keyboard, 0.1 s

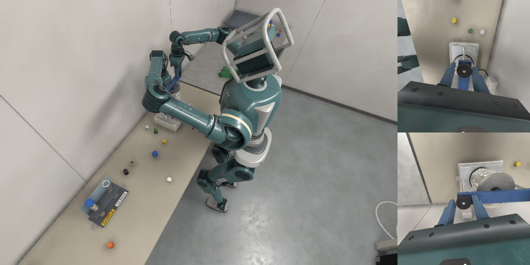R -86 785 999, 0 100 -1, -28 -1 -96, 39. L -163 787 840, 0 100 -1, -81 1 59, 38. Base. Camera 1085, 3 81 59, 100 -4 0

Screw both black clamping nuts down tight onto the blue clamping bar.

R> q2 x37 L> q2 x37
